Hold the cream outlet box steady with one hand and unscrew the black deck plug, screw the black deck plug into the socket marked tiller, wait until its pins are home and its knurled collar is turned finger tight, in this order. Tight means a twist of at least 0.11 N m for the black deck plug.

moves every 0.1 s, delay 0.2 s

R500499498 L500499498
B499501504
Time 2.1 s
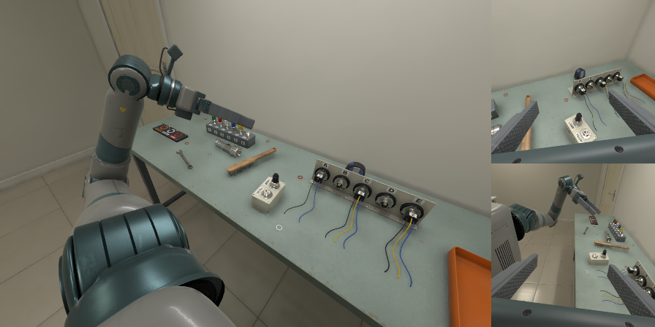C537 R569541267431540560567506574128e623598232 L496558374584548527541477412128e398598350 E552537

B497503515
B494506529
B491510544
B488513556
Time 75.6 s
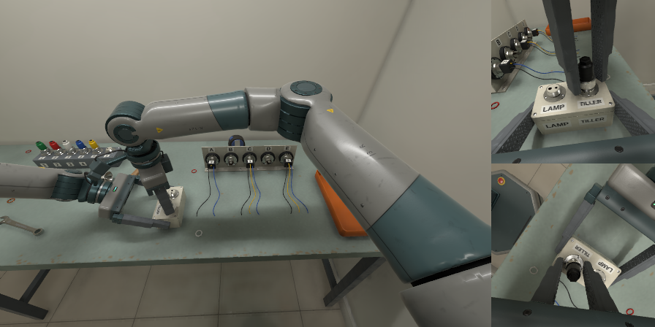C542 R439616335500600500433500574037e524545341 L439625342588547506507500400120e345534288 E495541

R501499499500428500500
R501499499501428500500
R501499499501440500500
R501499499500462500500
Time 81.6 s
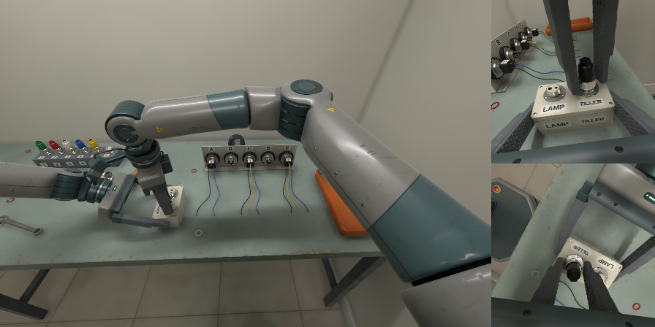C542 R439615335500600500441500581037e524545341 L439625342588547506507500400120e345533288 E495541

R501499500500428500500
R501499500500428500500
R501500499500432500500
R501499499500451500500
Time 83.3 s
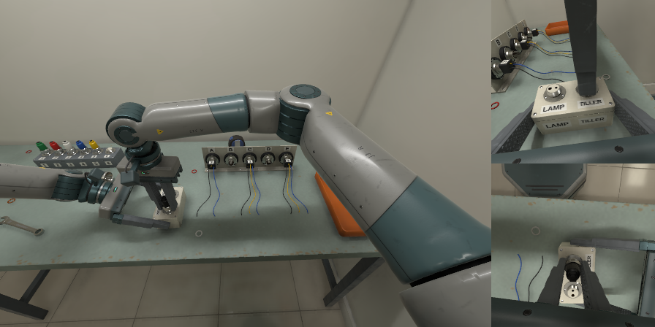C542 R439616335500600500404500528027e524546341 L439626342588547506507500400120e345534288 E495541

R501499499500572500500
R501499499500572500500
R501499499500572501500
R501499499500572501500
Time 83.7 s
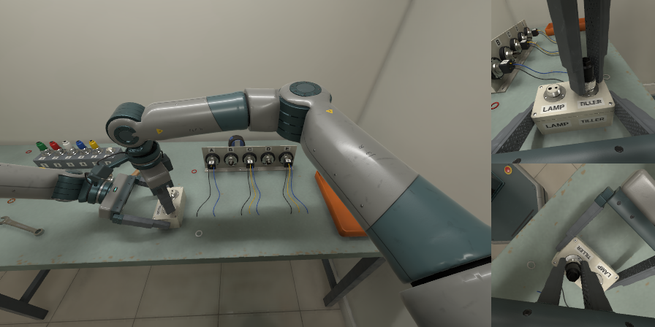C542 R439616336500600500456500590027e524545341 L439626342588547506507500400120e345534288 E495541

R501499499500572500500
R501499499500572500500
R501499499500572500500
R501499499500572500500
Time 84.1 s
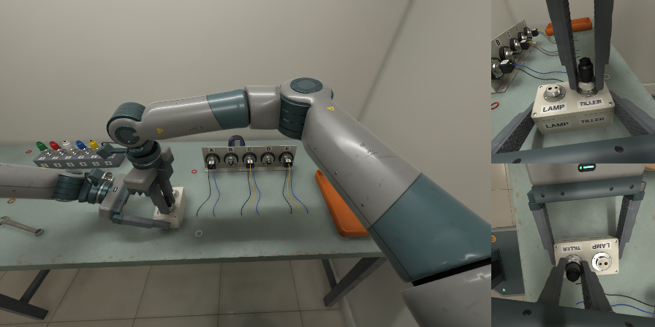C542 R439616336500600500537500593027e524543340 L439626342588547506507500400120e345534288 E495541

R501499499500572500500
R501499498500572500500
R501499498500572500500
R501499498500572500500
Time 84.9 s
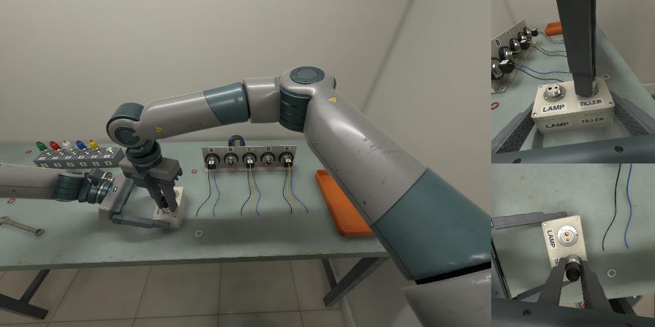C542 R439616336500600500589500455027e523537339 L439626342588547506506500400120e345534288 E495541

R500499499500550500500
hold
hold
hold
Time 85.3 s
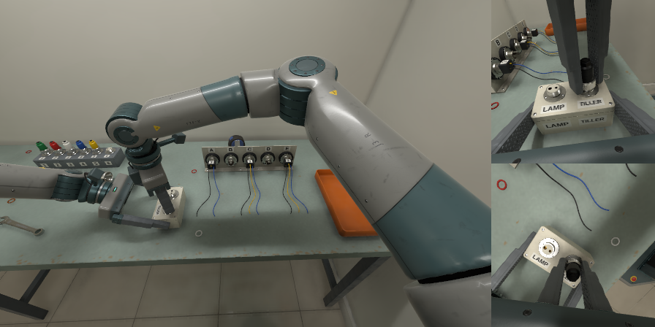C542 R439616336500600500545500411027e522533338 L438626342588547506507500400120e345534288 E495541

hold
hold
R501499498500500501514
R501499498500500501510
hold
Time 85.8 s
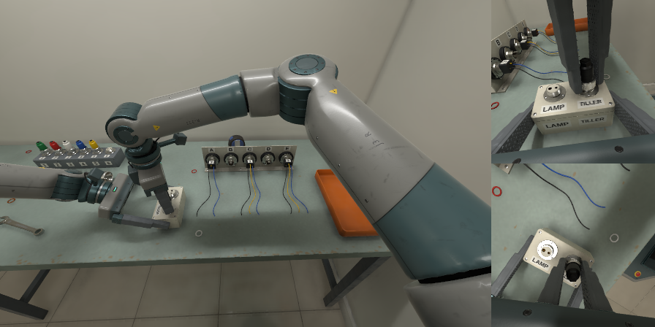C542 R439616336500600500543500410027e523533338 L439626342588547506507500400120e345534288 E495541

R501499500
R501499500500488500500
R501499500500467500500
R501499499500448500500
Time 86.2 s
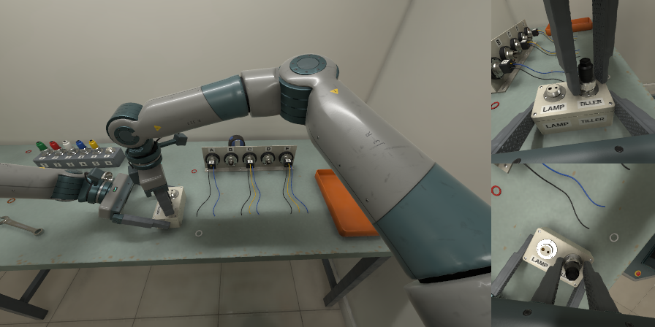C542 R439616336500600500546500411037e523533339 L439626342588547506507500400120e345534288 E495541

R501499499500438500500
R501499500501434500500
R501499499501433500500
R501499499501433500500
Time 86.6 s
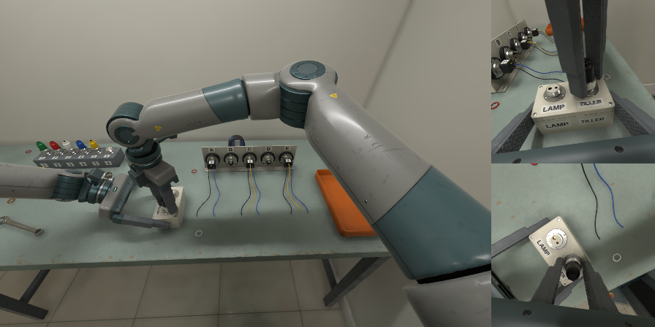C542 R439616336500600500590500456037e523537339 L439626342588547506507500400120e345534288 E495541

R501499499500433500500
R501499499500433500500
R501499499500433500500
R501499500500433500500
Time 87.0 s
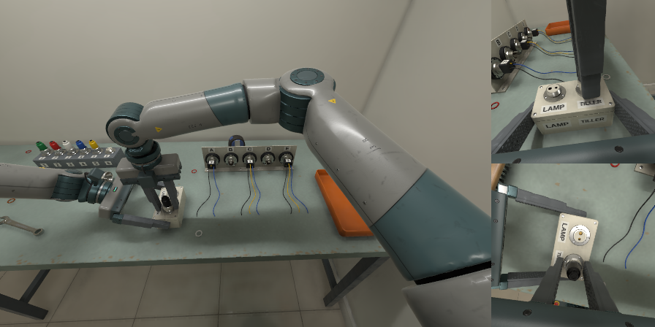C542 R439616336500600500591500541037e524540340 L439626342588547506507500400120e345534288 E495541

R501499500500433500500
R501499499500433500500
R501500499500433500500
R501499499500432500500
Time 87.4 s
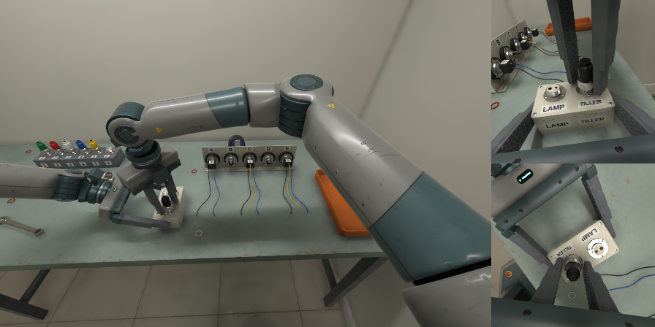C542 R439616336500600500545500589037e524542340 L439626342588547506507500400120e345534288 E495541

R501499499500432500500
R501499499500433500500
R501499499500433500500
R501499499500433500500
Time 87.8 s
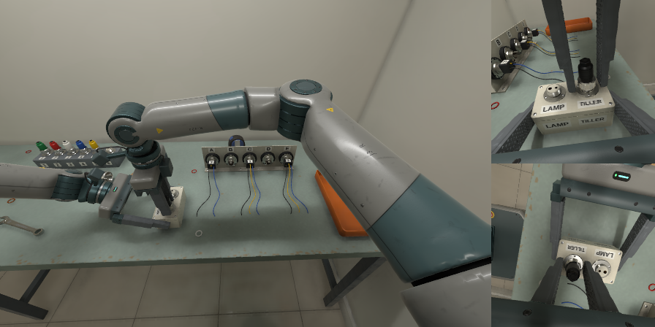C542 R439616336500600500460500592037e524545340 L439626342588547506507500400120e345534288 E495541

R501499499500433500500
R501499499500433500500
R501499499500433500500
R501499499500433500500
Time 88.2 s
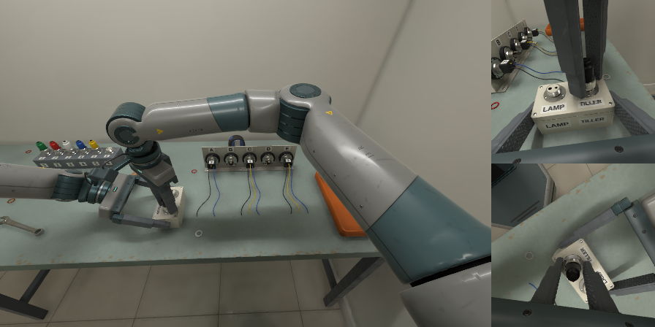C542 R439616336500600500411500547037e524546341 L439626342588547506507500400120e345534288 E495541

R501499499500433500500
R501499499500433500500
R501499500500433500500
R501499500500444500500
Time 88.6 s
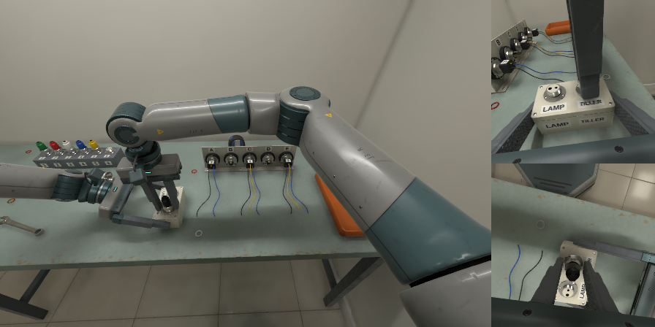C542 R439616336500600500404500471037e524548341 L439626342588547506507500400120e345534288 E495541

R501499500500465500500
R501499499
hold
R501499499501499500463
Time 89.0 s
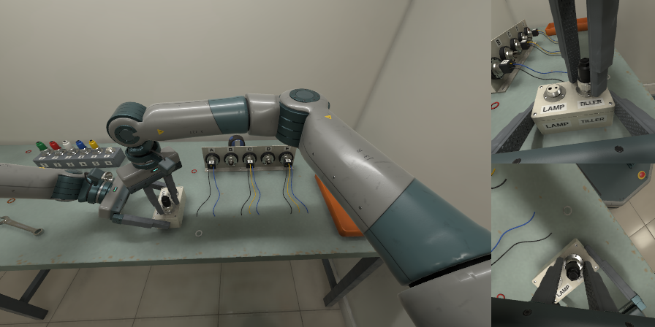C542 R439616336500600500430500429037e524549341 L439626342588547506507500400120e345534288 E495541

hold
hold
R501499499
R501499499500512500500
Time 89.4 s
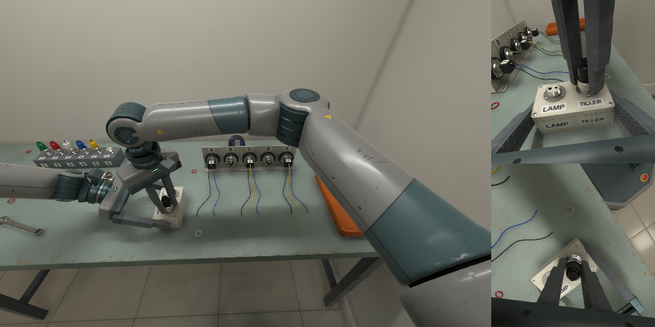C542 R439616336500600500430500428027e524549341 L439626342588547506507500400120e345534288 E495541

R501499499500533500500
R501499499500553500500
R501499499500564501500
R501499499500568501500
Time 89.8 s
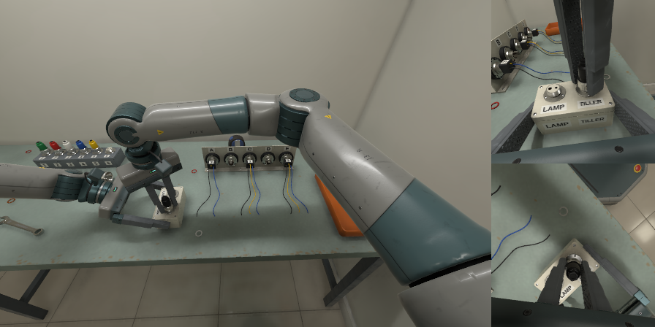C542 R439616336500600500412500452027e524548341 L439626342588547506507500400120e345534288 E495541

R501499499500569501500
R500499499500569500500e498495499
R500499499500569500500
R500499499500569500500
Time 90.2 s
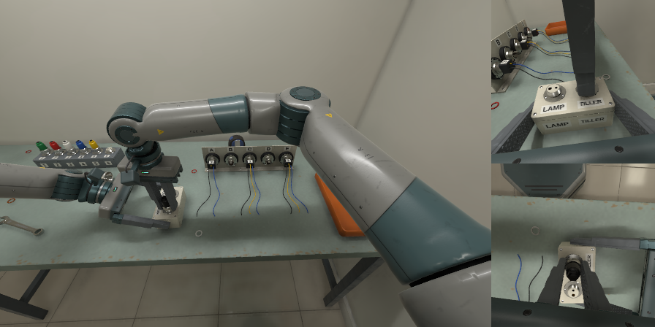C542 R439616336500600500404500528027e524547341 L439626342588547506507500400120e345534288 E495541

R500499499500569501500
R501499499500569501500
R501499499500569501500
R501499499500570500500
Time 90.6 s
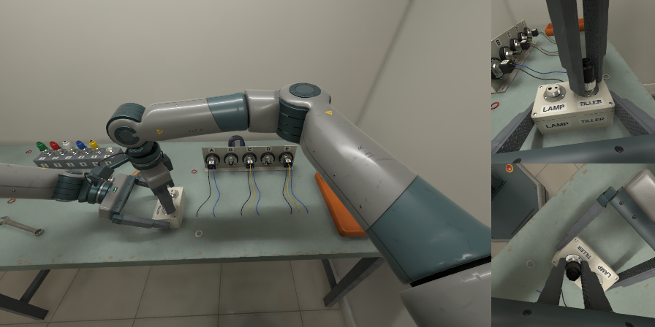C542 R439617336500600500453500588027e524545341 L438626342588547506507500400120e345534288 E495541

R500499499500570500500
R500499499500569500500
R500499499501569500500
R500499500501569500500
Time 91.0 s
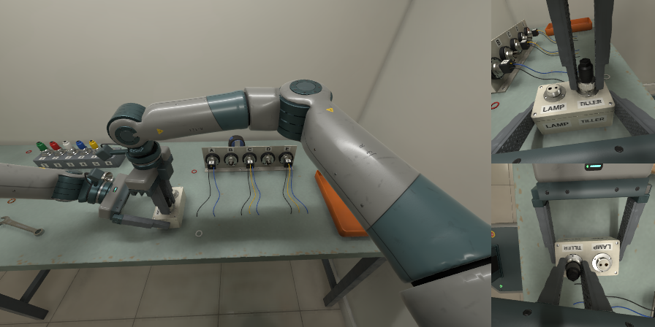C542 R439617336500600500531500595027e524544340 L439626342588547506507500400120e345534288 E495541

R500499500500569500500
R501499500500557501500
R501499500500536501500
hold
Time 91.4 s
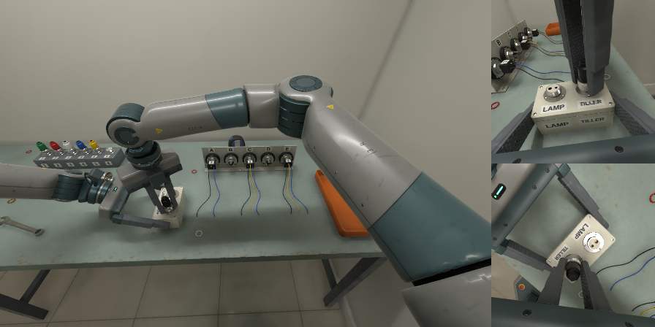C542 R439617336500600500589500546027e524542340 L438626343588547506507500400120e345534288 E495541

R501499499501505500500
hold
hold
R501499500500500500500
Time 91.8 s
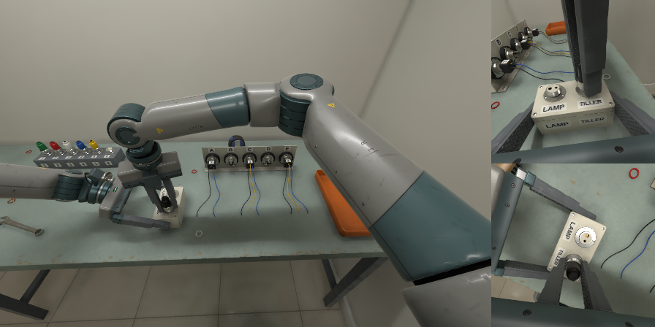C542 R439617336500600500594500533027e524541340 L439626342588547506507500400120e345534288 E495541

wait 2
R500499500500516500500
R500499500500532500500
R500499500500545500500e498492498
R501499500501550500500
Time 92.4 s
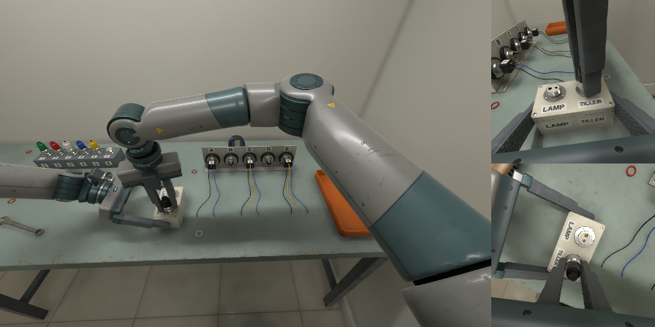C542 R439617336500600500598500520027e524541340 L439626342588547506507500400120e345534288 E495541

R501499500501551500500
R501499500501551500500
R501499499500551500500
R500499499500551501500
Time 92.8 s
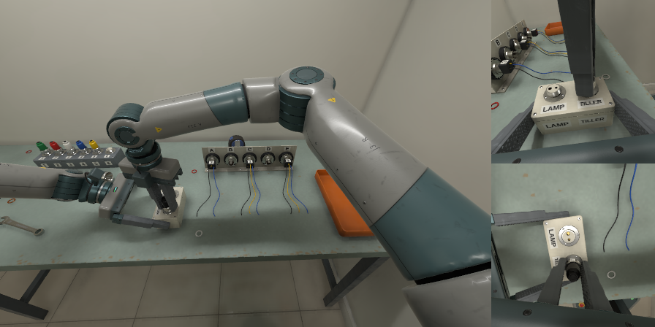C542 R439617336500600500593500464027e523537339 L439626342588547505506500400120e345534289 E495541

R500499499500552501500
R500499499500549501500
R501499499500535500500
R501499500500520500500
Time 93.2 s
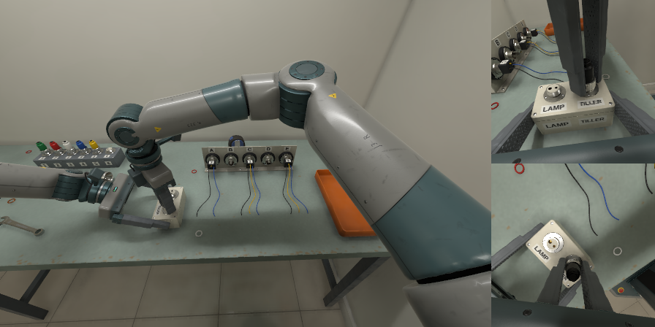C542 R439617336500600500559500419028e523535339 L439626342588547505506500400120e345534289 E495541

hold
hold
hold
hold
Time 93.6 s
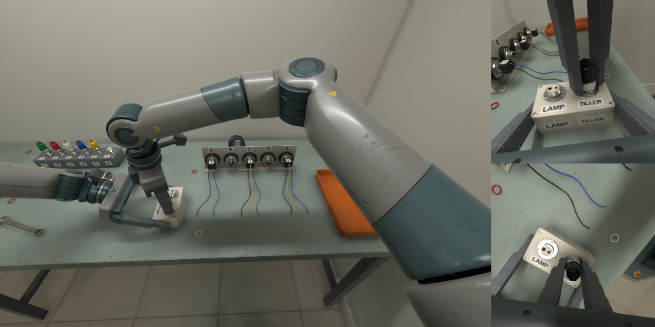C542 R439617336500600500544500410027e523534339 L439626342588547506506500400120e345534289 E495541

R501499500500500500529
hold
hold
hold
R501493498500499500500 L501499499500500500515
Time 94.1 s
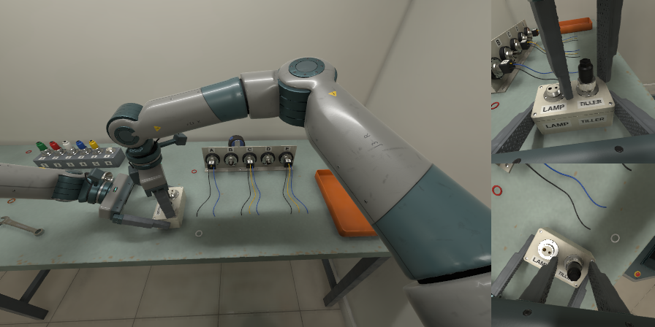C542 R439617336500600500544500410056e523534339 L439626342588547506507500400120e345534288 E495541

R501484498500496500500
R501469499500491500500 L498496499
R501455499500486500500 L492491498
R501446499503483503500 L484483498
R502446498508484508500 L477475497
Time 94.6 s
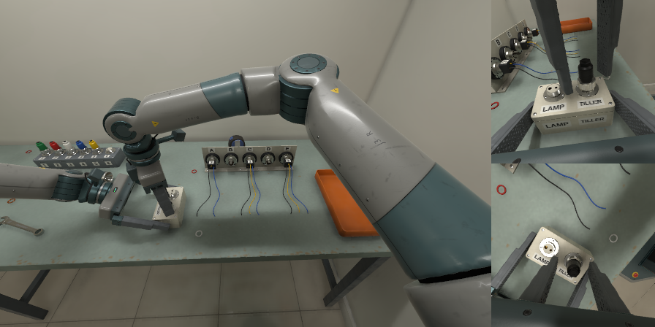C542 R439611336500600500549500413056e523530338 L438625342588547506507500400128e345533287 E495541

R505451496512486512500 L474468497
R510457492514488515500 L475464496
R513464490513489514500 L477461496e497476479
R514473488511491512500 L479459497
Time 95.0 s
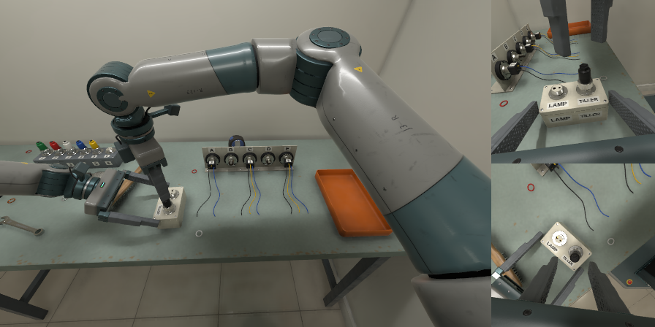C542 R440594335491599509564512424056e532520337 L431617342588547507507500400128e342527280 E495541

R511483490508494508500 L482461498
L486467498
R503497497 L491477498
hold
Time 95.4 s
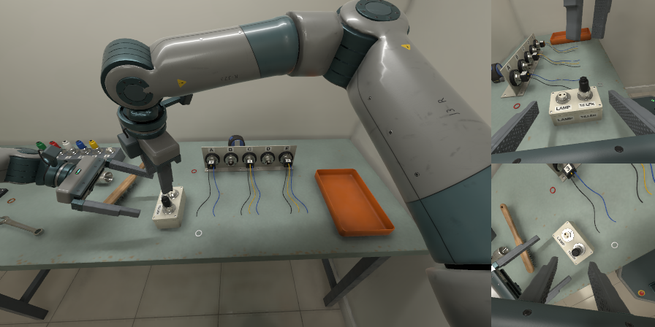C542 R443585332477595520568530433056e542514337 L423604342588547507507500400128e341520273 E495541

L499494499
hold
hold
hold
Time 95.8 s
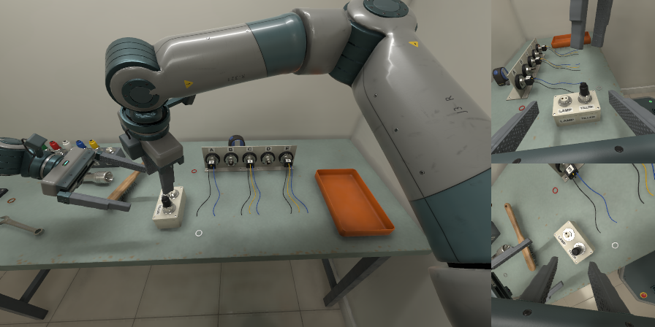C542 R444585332477595520568531434056e542514337 L421600341588547506507500400128e341518271 E495541

hold
R501499499
hold
hold
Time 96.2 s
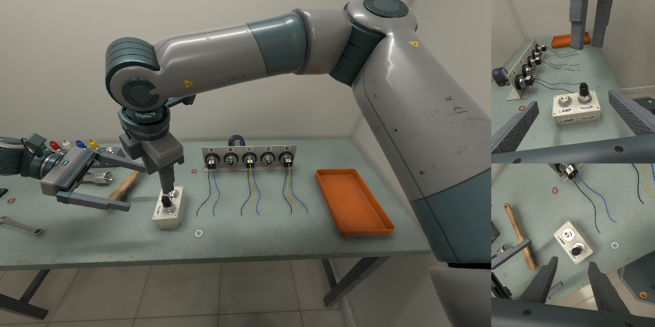C542 R443585332477595520568531433056e542514337 L421600341588547506507500400128e341518271 E495541

hold
hold
hold
hold
